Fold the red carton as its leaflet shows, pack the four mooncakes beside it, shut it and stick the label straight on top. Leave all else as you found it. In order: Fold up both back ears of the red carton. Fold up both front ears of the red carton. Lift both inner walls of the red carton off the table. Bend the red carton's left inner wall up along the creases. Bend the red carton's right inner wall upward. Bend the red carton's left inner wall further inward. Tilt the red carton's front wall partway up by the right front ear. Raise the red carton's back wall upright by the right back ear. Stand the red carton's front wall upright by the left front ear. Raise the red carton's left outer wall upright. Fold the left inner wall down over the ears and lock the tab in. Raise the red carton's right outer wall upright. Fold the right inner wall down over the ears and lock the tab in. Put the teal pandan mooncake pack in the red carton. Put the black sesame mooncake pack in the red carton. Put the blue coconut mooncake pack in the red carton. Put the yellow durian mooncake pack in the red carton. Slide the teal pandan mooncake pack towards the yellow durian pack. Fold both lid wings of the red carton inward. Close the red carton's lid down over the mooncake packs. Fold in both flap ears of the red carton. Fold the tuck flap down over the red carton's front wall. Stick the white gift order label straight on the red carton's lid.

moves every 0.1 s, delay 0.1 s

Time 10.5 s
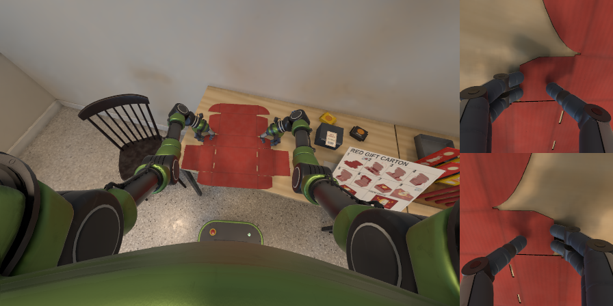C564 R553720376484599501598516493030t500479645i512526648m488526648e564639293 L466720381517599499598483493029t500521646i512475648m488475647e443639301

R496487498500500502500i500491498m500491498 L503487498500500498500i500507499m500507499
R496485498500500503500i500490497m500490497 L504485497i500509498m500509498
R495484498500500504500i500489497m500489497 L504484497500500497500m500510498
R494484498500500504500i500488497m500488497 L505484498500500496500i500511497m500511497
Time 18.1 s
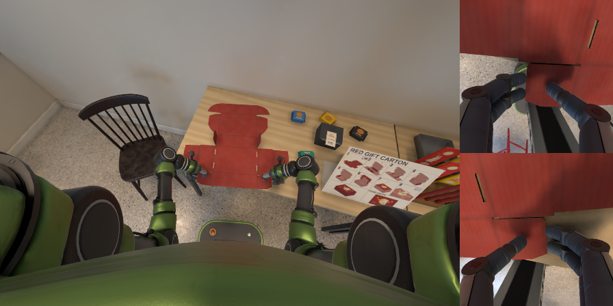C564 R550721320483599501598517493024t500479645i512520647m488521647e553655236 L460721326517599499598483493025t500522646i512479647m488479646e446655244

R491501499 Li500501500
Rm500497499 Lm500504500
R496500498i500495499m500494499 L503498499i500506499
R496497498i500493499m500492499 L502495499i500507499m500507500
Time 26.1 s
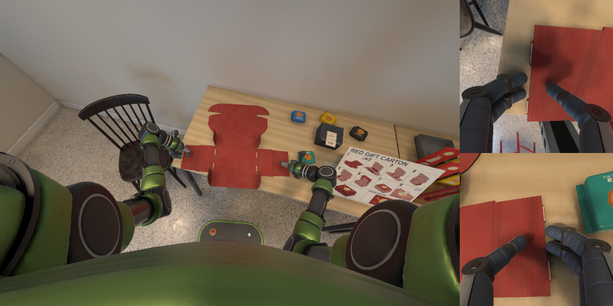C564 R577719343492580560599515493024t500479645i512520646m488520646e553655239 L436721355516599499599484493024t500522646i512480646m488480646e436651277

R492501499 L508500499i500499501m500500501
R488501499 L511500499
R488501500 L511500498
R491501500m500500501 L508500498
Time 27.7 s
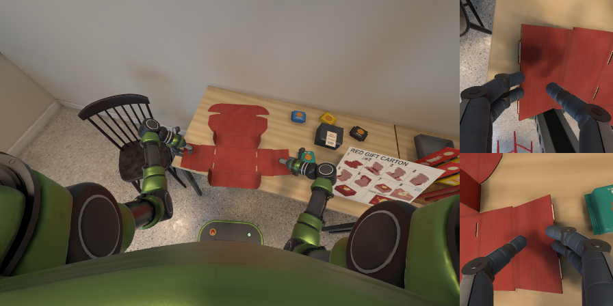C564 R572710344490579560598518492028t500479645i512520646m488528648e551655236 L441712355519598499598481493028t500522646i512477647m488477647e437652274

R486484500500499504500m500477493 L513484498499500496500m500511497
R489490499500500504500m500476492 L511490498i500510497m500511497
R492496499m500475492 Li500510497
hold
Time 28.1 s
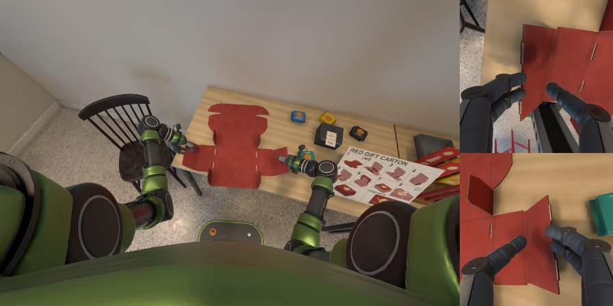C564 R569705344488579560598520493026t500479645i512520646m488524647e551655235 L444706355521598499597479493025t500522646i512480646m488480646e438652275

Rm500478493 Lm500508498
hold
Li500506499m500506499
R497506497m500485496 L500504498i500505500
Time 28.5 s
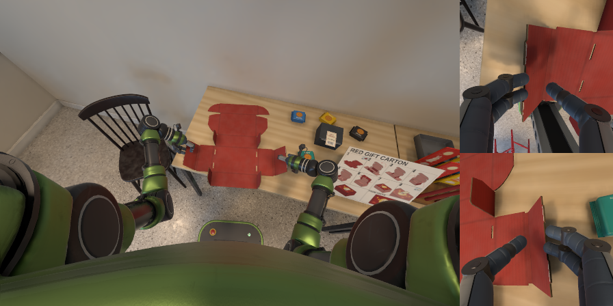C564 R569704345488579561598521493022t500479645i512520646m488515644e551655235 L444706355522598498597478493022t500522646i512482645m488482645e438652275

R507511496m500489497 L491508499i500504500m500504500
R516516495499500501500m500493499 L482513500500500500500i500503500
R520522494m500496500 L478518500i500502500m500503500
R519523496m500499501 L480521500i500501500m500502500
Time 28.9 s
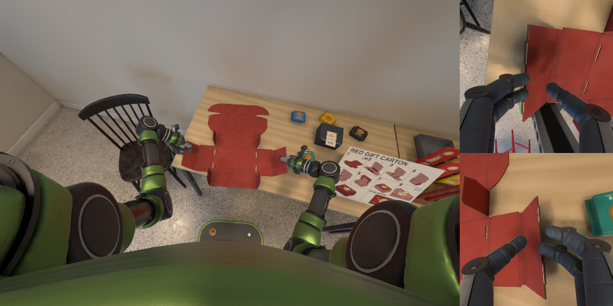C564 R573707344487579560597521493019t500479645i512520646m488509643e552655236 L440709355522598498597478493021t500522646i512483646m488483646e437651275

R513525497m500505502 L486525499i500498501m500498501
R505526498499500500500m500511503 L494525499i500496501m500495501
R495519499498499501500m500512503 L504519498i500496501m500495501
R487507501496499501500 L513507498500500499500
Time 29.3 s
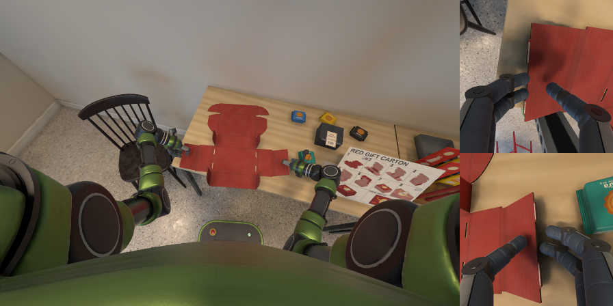C564 R577716343487579560597522493021t500479645i512520646m488513645e553655239 L436717355522598498597478493022t500522646i512482646m488482646e435651277

R482491502494499502500 L519492498i500498500m500498500
R479480502493499502500 L522480498500500498500
R477474502493498503500 L524474497500500498500
R474474502493498503500 L526474497500500497500
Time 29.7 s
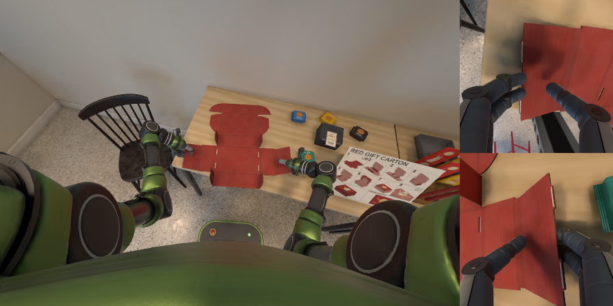C564 R570713344484583554597523492024t500479645i512521646m488520646e554655239 L442714355523597498597477493025t500522646i512479647m488479647e437651276

R472477503493498503500i500499500 L529478496500500497500
R469482503493498503500i500498500 L531481497500500497500
R467488503493497504500m500499500 L534487497500500497500i500503500m500503500
R465494503493497504500i500498500m500496499 L537494496500501496500i500505499m500505499
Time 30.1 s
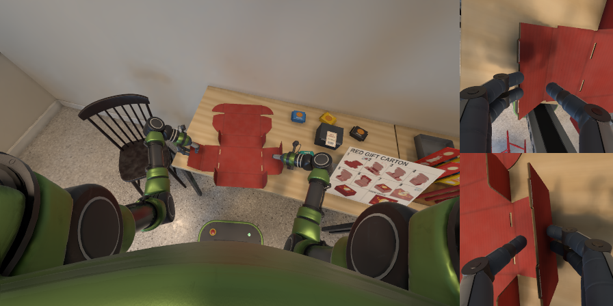C564 R561706345481587546596526492027t500479645i512521647m488525647e554655239 L452707354525597498597475493029t500522646i512475647m488475647e439652273

R464501503493497505500m500492499 L538503496500501495500i500507499m500507499
R464508503493498505500t500502500m500491498 L538512495499501494500i500510498m500510498
R469514503493498506500t500506498i500496499m500494498 L532515497499500495500i500506499m500505499
R473517503494498505500t500499500i500501500m500496499 L527516497500500496500i500501500m500501500
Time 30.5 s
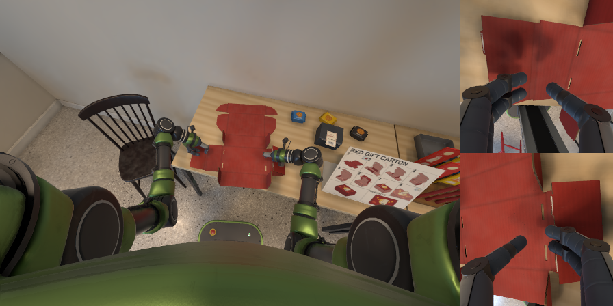C564 R549706346475589538595529493025t500479645i512520647m488523647e555655241 L464707353530595497595470493023t500522646i512481646m488481646e442653271

R478520502494498505500t500498500m500498500 L522520497500500496500i500498501m500498501
R484519501495498503500 L516518497
R497505500498499501500 L503505498500499499500i500498500
R510489498500500498500 L489489500501499502500m500499500
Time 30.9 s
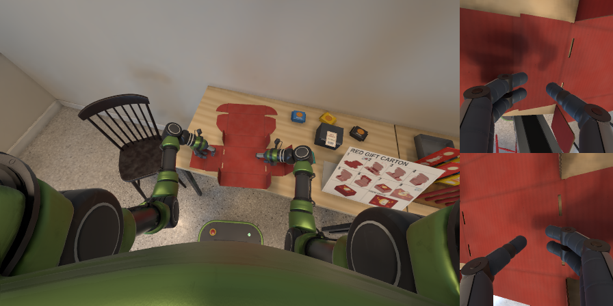C564 R541713347470590531594534493025t500479645i512520646m488521646e556655244 L472714352533594497594467493024t500522646i512480647m488480647e443653270

R520479497501500495500 L479478501501500505500
R524478497499500493500 L475478501501500507500
R527483498495499492500 L473483501501500508500
R528490499490498491500 L471490502501500510500
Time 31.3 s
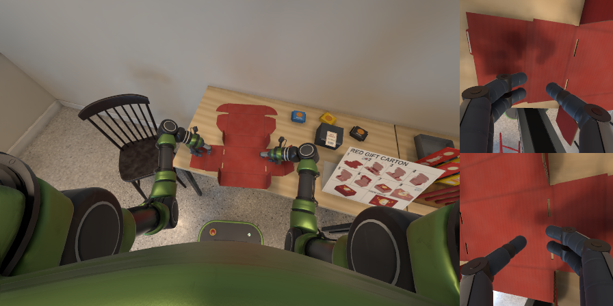C564 R548707346475592531596528493025t500478645i512520646m488521646e556655244 L465708353528596498596472493025t500522646i512479646m488480647e443653270

R528500500486497490500 L473499502500500511500
R525507501483497490500 L476505502500500511500
R523512501481497491500 L478511501500500511500
R519513501482497492500 L480512500501500510500
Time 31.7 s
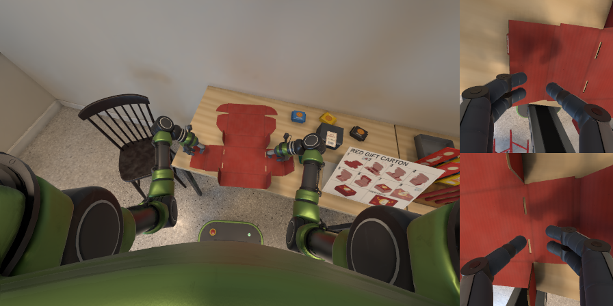C564 R557707346485598514598516492025t500478645i512520646m488521646e558655252 L456707354516599499598484493025t500522646i512479646m488480647e442653270

R513509500488498494500 L487509499
R506504499 L494504499
hold
hold
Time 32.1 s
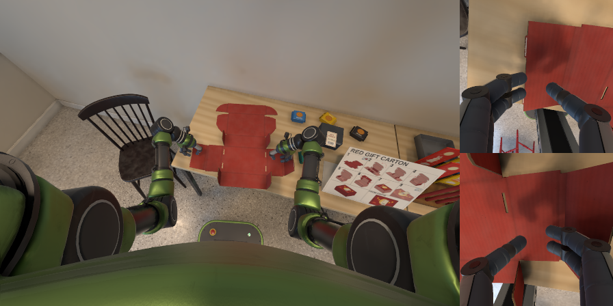C564 R562711346491600501599509493025t500478645i512520646m488521646e560653261 L451711354509600499599491493025t500522646i512479646m488480647e441653270

L500499499
Rt500504500i500495500m500495500 Lt500495500i500505500m500505500
hold
Rt500504500 Lt500494500m500505500
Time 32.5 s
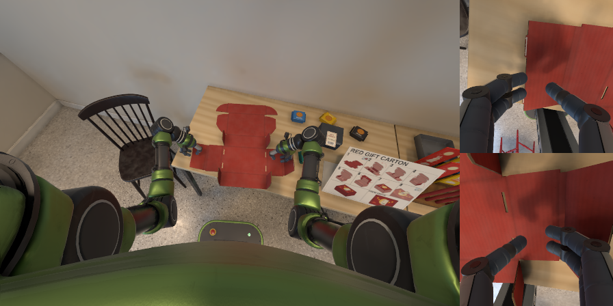C564 R562710346491600501599509493022t500480645i512519647m488519646e560653261 L451710354509600499599491493021t500520646i512481647m488481647e442653270

Rt500504500i500495500m500495500 Lt500494500i500505500m500506500
Rt500504500i500495500m500495500 Lt500494500i500505500m500505500
Rt500504500i500495500 Lt500494500i500505500m500506500
Rt500504500i500495500m500495500 Lt500494500i500505500m500506500
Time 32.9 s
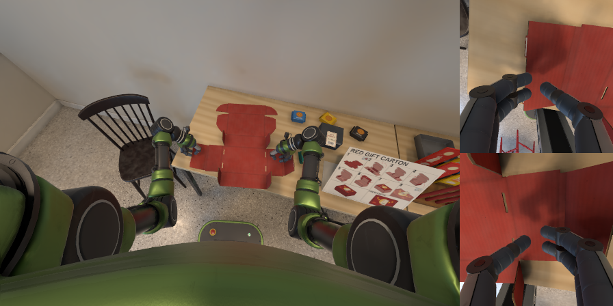C564 R562710346491600501599509493012t500485645i512513647m488513647e560653261 L451710354509600499599491493008t500513646i512487647m488487647e442653270

Rt500504500i500495500m500495500 Lt500494500i500505500m500506500
Rt500504500i500495500m500495500 Lt500495500i500505500m500506500
Rt500504500i500495500m500495500 Li500505500
Rt500504500i500496500m500495500 Lt500498499i500501499m500502499
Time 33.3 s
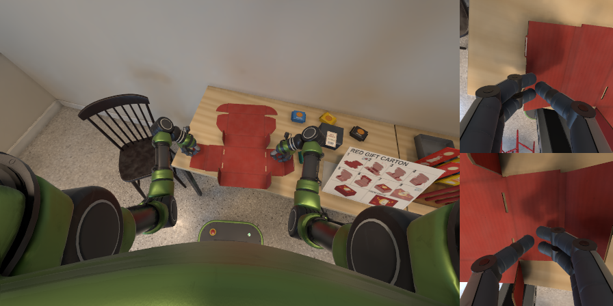C564 R562710346491600501599509493002t500489645i512508647m488508647e560653261 L451710354509600499599491493000t500506646i512492647m488494647e441653270

Rt500504500i500497500 Lt500495498i500504499m500504498
Rt500501500i500499500m500499500 Lt500492496i500505498m500507497
Rt500503499i500496499m500497499 Lt500487493i500509496m500510495
Rt500508496i500493497m500493497 Lt500495497i500504498m500505498
Rt500512494i500490495m500490495 Lt500499500i500501500m500502500
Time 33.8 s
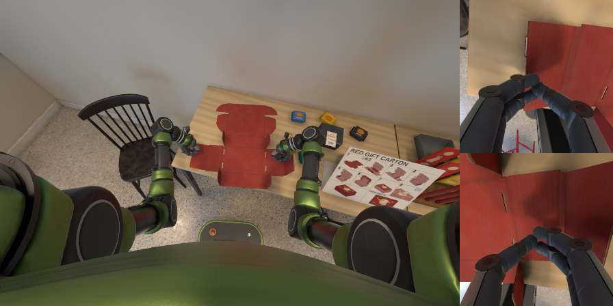C564 R562710346491600501599509493000t500493645i512504646m488504646e560653261 L451710354509600499599491493000t500502644i512495646m488496646e441653270

Lm500502500
Rt500503499i500497499m500497499
Rt500499500i500499500m500500501 Li500500499m500502499
Rm500499500 Lt500499499i500500499
Rm500499499
Rt500501500m500499499 Lt500498499i500501500
Li500502500
Lm500502499
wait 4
R498499499500500498500 L502499499500500502500
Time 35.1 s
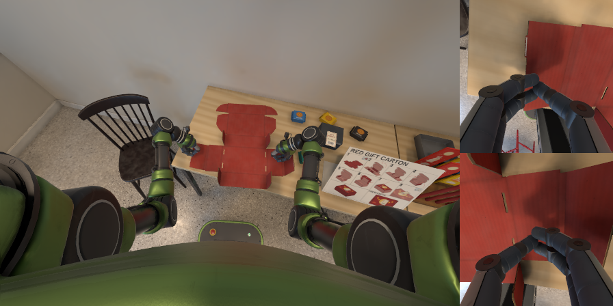C564 R562710346491600501599509493000t500494645i512502646m488503646e560653261 L451710354509600499599491493000t500504645i512495646m488496646e441653270

R491495500499500492500 L509495498500500508500
R484492500499500486500 L516492498501500514500
R478489501498500481500 L522489497502500519500
R476489500499500480500 L524489497502500520500
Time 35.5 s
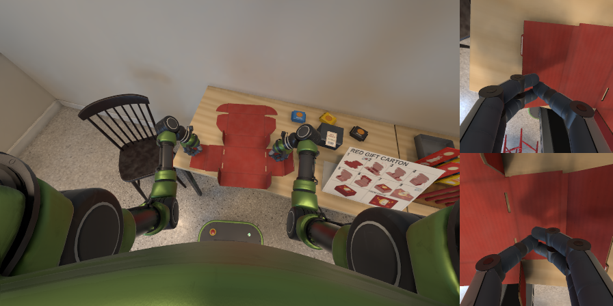C564 R559709346501600500600499493000t500494645i512502646m488503646e559653260 L454709354499600500600501492000t500504645i512495646m488496647e443653269

R476489501499500480500 L524489497502500520500
R477488501499500483500 L523488498502500517500
R479486501499500486500 L521486498501500514500
R480485501499500490500 L520484498501500510500
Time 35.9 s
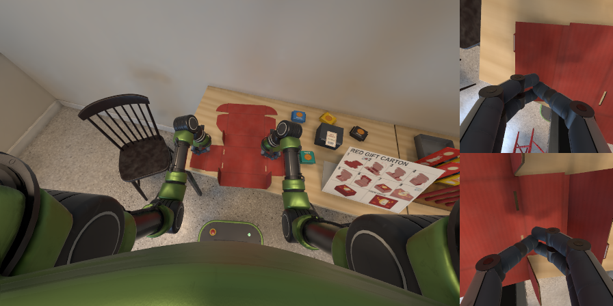C564 R551705347524597498597476493000t500494645i512502646m488503646e555654260 L462705353476597502597524493000t500504645i512495646m488496646e447653268

R480484500500500492500 L519484498500500508500
R480485500500500494500 L520485498501500506500
R479486500500500494500 L521486498501500505500
R481487501500500495500 L520488497500500505500
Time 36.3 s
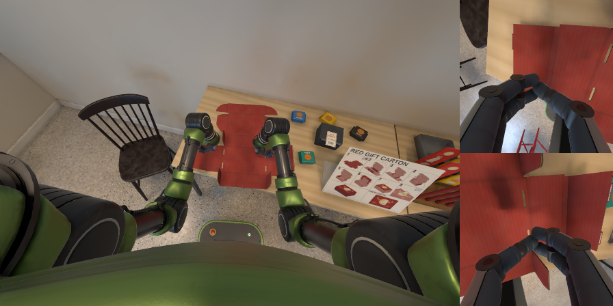C564 R544700347533594497594467493000t500494645i512502646m488503646e553653261 L468700353467594503594533493000t500504645i512495646m488496646e449653269

R486491500 L513491497500500503500
L506496498
hold
hold
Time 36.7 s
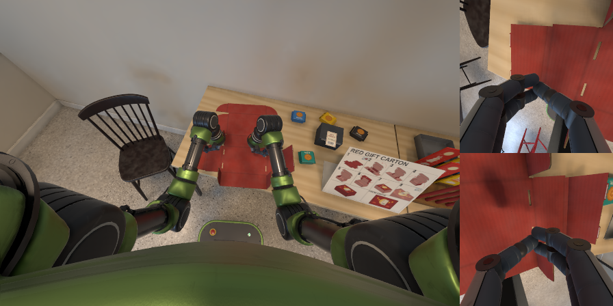C564 R540697347537593497593463493000t500494645i512502646m488503646e551653263 L472698352463593503593537493000t500504645i512495646m488496646e451653270

L500499499
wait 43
R498508498500500506500t500500499i500501500m500501500 L489500501500500492500t500500499i500499500m500500499
R495518497501500512500t500494501i500508501m500508501 L479502502499500484500t500507500i500493500m500494500
R493526496501500517500t500487501i500514501m500515501 L470503504498500478500t500515501i500487501m500486501
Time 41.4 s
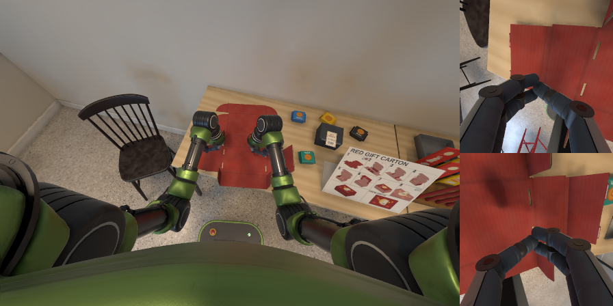C564 R540698347535593498593464493000t500494644i512503646m488503646e551653263 L472697352465594503593535493000t500504645i512495646m488496646e451653270

R492528496502501519500t500486501i500517500m500516500 L468503503498500476500t500516501i500486500m500485500
R492528496502501520500m500512500 L468503504498500476500m500488500
R493527496502500519500t500495500i500507500 L468504503498500476500t500506500
R494526496501500517500 L470505504499500477500
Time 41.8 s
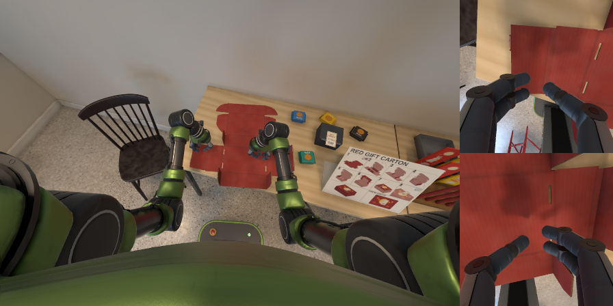C564 R537707346515599499599485492020t500481645i512518646m488518646e554654259 L462699354492600500599508492020t500519646i512482646m488482646e446653269

R495525497501500515500 L472507503499500478500
R496522498501500510500 L476510502499500481500
R498518498501500506500 L480513501499500484500
R499515498 L482515501499500486500
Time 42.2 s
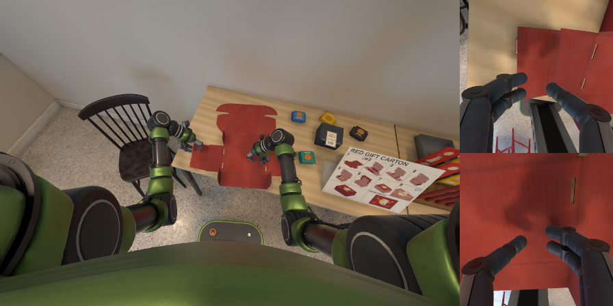C564 R535716345497600500600503492024t500479645i512520647m488520647e555654258 L453701355518598499598482493025t500522646i512480646m488480646e441652272

R500514498 L484516500499500488500
L489511500499500492500
R500505499 L495505499500500496500
hold
